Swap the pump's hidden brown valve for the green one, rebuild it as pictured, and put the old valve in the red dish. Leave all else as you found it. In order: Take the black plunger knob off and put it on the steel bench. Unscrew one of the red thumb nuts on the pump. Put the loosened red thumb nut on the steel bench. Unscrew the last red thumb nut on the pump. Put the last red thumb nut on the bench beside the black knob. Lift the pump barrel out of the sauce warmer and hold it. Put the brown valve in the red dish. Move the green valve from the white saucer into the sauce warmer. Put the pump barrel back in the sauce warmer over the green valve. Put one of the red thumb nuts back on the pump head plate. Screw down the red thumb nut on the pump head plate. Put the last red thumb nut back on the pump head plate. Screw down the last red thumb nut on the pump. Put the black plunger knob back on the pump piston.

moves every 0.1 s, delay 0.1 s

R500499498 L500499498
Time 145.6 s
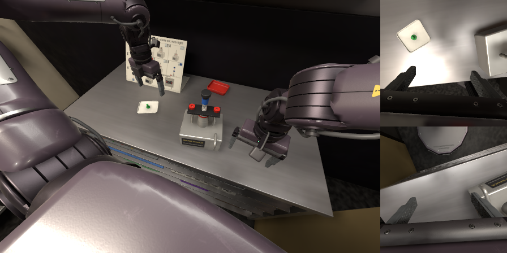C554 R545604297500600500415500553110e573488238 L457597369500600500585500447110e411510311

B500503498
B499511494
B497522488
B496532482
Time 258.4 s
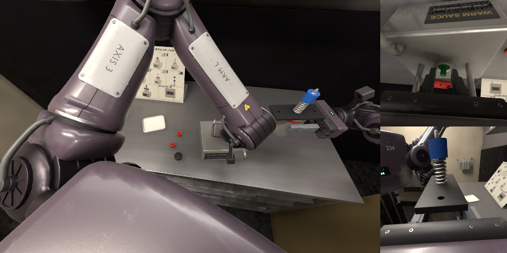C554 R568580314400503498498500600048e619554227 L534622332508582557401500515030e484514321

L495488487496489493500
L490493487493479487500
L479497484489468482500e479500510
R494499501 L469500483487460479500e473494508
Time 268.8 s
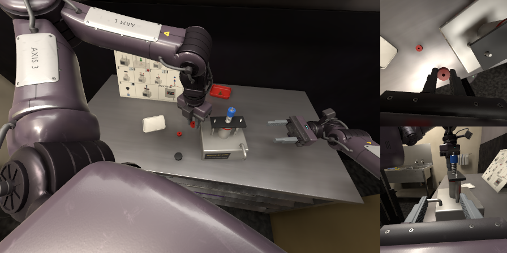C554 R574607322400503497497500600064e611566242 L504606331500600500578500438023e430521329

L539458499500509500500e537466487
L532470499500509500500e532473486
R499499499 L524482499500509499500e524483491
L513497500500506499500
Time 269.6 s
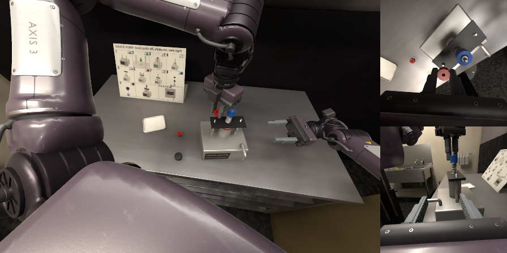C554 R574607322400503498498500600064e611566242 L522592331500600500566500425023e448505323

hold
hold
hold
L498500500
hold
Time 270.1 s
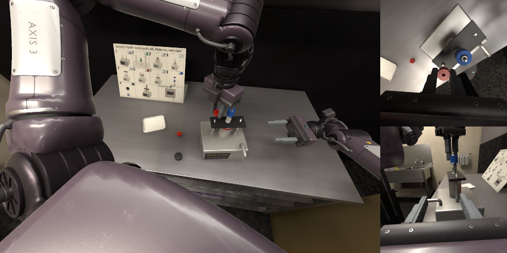C554 R574607322400503498498500600064e611566243 L522592331500600500566500425023e448505324

L498500499
hold
hold
L499509499
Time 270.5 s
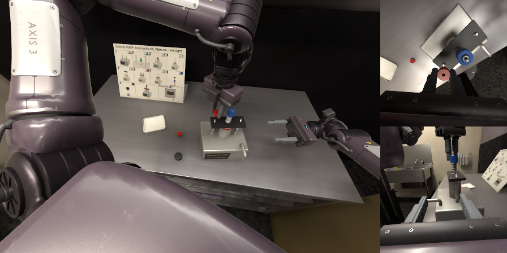C554 R574607322400503498498500600064e611566243 L522593331500600500566500425023e448505324

L499517499
L499517500
L499513500
L499511499
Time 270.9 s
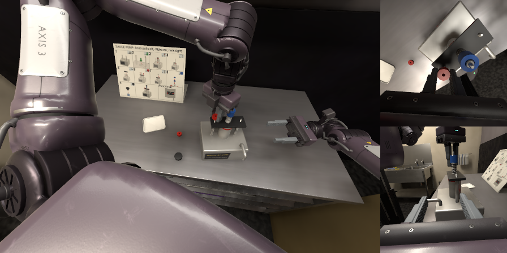C554 R574607322400503498498500600064e611566242 L522599331500600500566500425023e449508325

L499508499
L499505498
L498502499
hold
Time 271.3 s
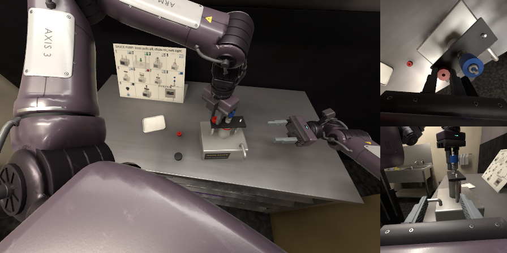C554 R574607322400503498498500600064e611566242 L522602331500600500566500425023e449509327

hold
L498501499500514501500e505496497
L498501499500529501500
L498501499500543500500
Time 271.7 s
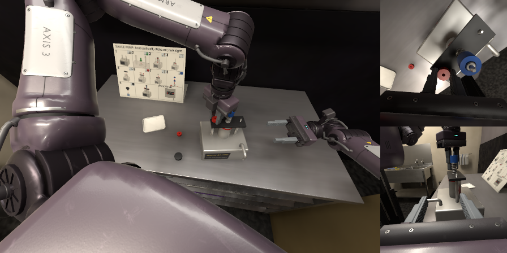C554 R574607322400503498498500600064e611566243 L522602331500600500554500416023e450508326

L498501499500554501500e506491494
L498501499501558501500e506496497
L498501499501558500500
L498501499501559500500e504501501
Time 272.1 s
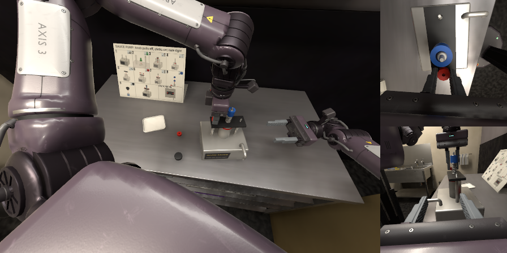C554 R574607322400503498498500600064e611566243 L522602331500600500477500403023e450506324

L498501499501559501500
L498501499501559500500e504500500
L498501499500559500500e503502502
L498501499500559500500
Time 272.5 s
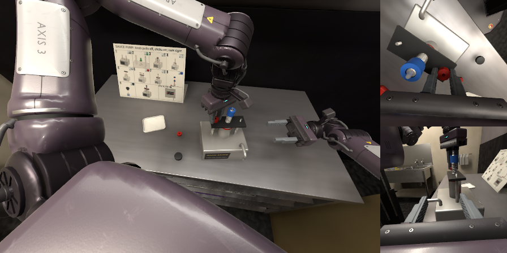C554 R574607322400503498498500600064e611566243 L522602331500600500410500457023e450505324

L498501499501559500500e503502501
L498501499501559500500
L498501499500559500500e503503502
L498501499500559500500
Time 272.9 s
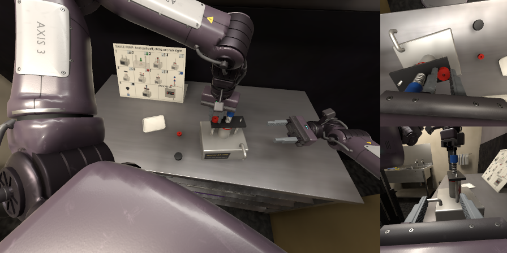C554 R574607322400503498498500600064e611566243 L522602331500600500410500544023e450505324

L498501499500559500500e503503502
L498501499500559500500
L498501499500559500500e503502502
L498501499501559500500e503502502
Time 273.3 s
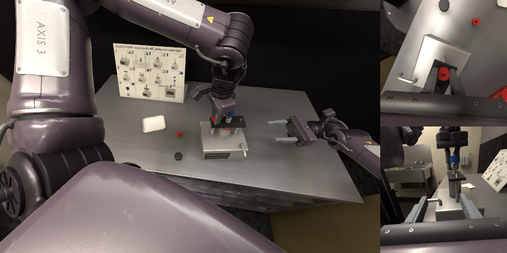C554 R574607322400503498498500600064e611566243 L522602331500600500478500598023e450505324

L498501499500559500500
L498501499500559500500e503502501
L498501499501559500500
L498501499500559500500e503503502
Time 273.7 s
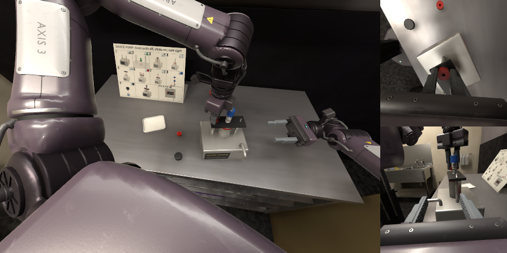C554 R574607322400503498498500600064e611566243 L522602331500600500563500578023e450505324

L498501499500556500500
L498501499500543500500
L498501499501528500510
L498501499501512500509
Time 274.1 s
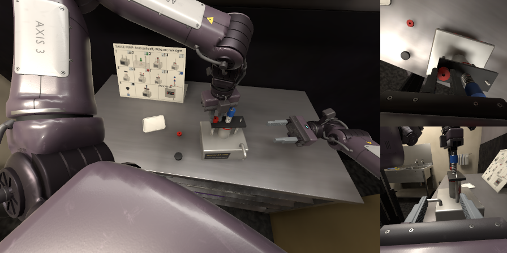C554 R574607322400503498498500600064e611566243 L522602331500600500599500517023e451504323

L498501499500497500500
L498501499500474500500
L498501499500453500500
L499499499500443500500
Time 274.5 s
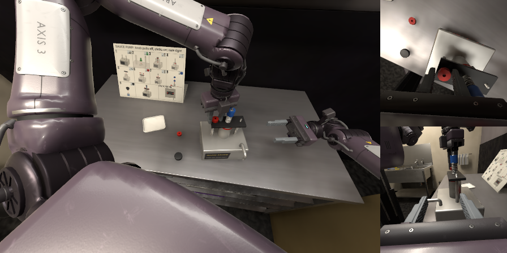C554 R574607322400503498498500600064e611566243 L521602331500600500593500538032e450505324

L499498499500441500500
L500499499500442500500
L500499499500442500500e502508505
L499499499500442500500
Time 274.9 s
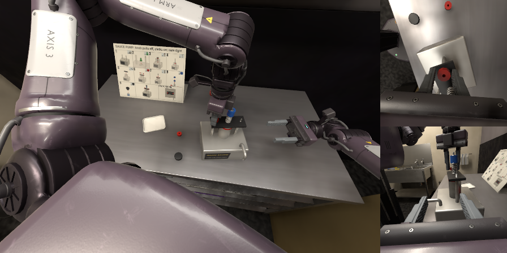C554 R574607322400503498498500600064e611566242 L522602331500600500528500596032e450510327

L499499499501442500500
L499500499501442500500e503500501
L499500499500442500500
L499499499500442500500e502503502
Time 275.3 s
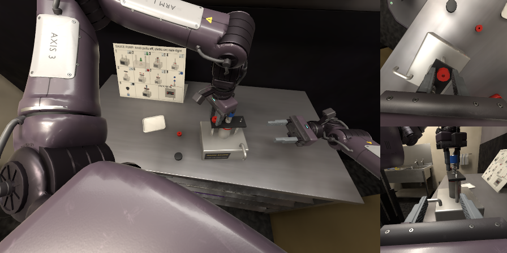C554 R574607322400503498498500600064e611566242 L522602331500600500443499582032e449512328

L499500499500441500500e502498499
L499499499500442500500
L499499498500442500500e502500500
L499500499500441500500e503498499
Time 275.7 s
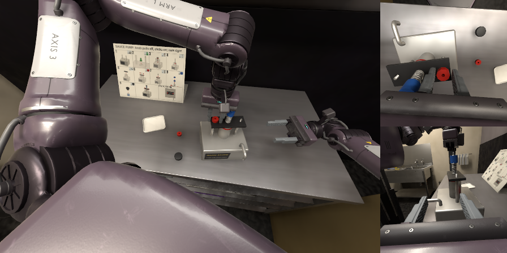C554 R574607322400503498498500600064e611566243 L521602331500600500400500507032e449513329

L499499499501442500500
L499500499500442500500e503499500
L499500499500442500500
L499499499500442500500e502503502
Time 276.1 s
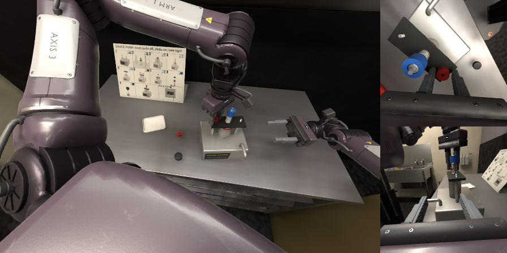C554 R574607322400503498498500600064e611566242 L521602331500600500433500426032e449513329

L499500499500442500500e502498499
L499499499500442500500
L499499499500442500500e503500500
L499499500500441500500e504497498
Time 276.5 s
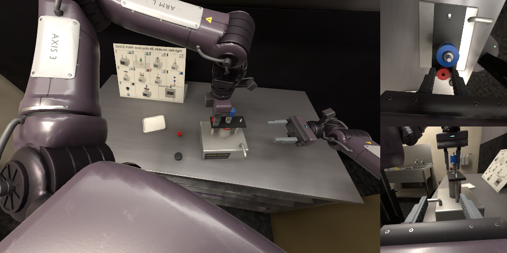C554 R574607322400503498498500600064e611566243 L521602331500600500515500401032e449513329

L500499499501444500484
L499500498500455500500
L499500499500468499500e501505503
L499499500500484499500
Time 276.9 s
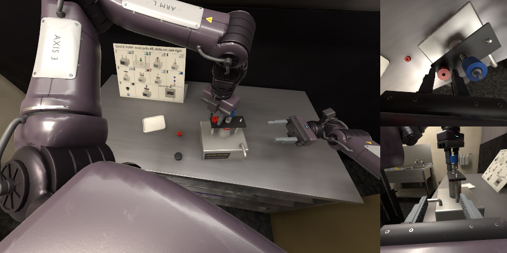C554 R574607322400503498498500600064e611566243 L521602331500600500579500439026e449514330

L499499499500495500500
hold
hold
L499499499500501500490
hold
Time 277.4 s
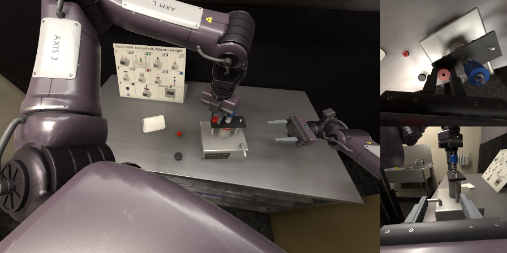C554 R574607322400503498498500600064e611566242 L522602331500600500585500447023e449514330

hold
L499499499500513500500
L499499499500529500500
L499499499500543500500e503494496
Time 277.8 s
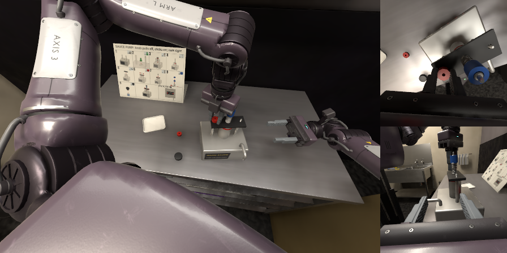C554 R574607322400503498498500600064e611566242 L522602331500600500580500439023e449514329

L499499499500553500500
L499499499500557500500e504490494
L499499499500558500500
L499499499500558500500
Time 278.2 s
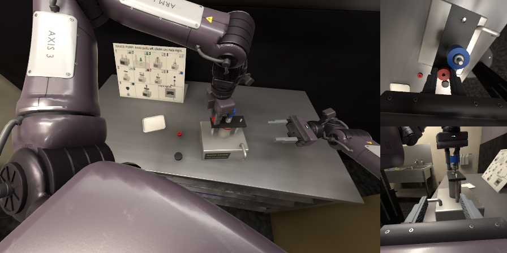C554 R574607322400503498498500600064e611566242 L522602331500600500516500401023e450510327

L499499499500558500500e505490493
L499499498500559500500
L499499498500559500500
L499499498500558500500e503499500
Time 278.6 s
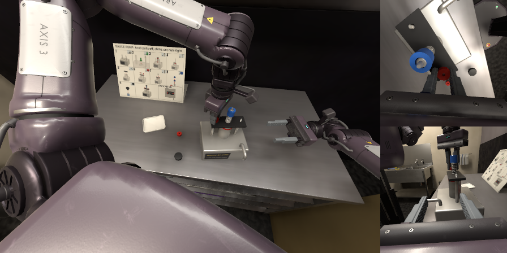C554 R574607322400503498498500600064e611566242 L522602331500600500433500426023e450506324

L499499498500558500500
L498499498500558500500e503502502
L498499498500558500500
L498499498500558500500e503504502
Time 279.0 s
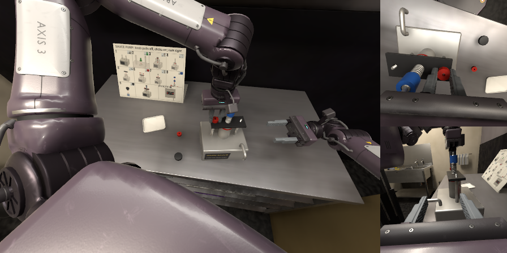C554 R574607322400503498498500600064e611566242 L522602331500600500400500506023e450505324

L498499498500559500500
L498499498500558500500e503503502
L498500498500558500500
L497500498500558500500e503502502
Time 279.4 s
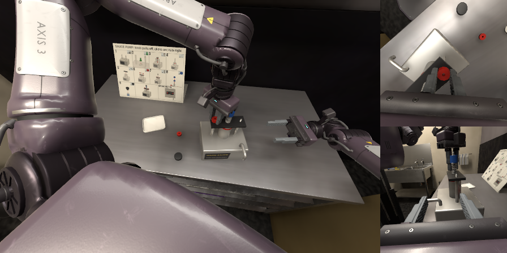C554 R574607322400503498498500600064e611566242 L522602331500600500443500582023e450506324

L497500498500558500500
L497500499500558500500e503501500
L497500499501559500500e503503502
L497500499500558500500
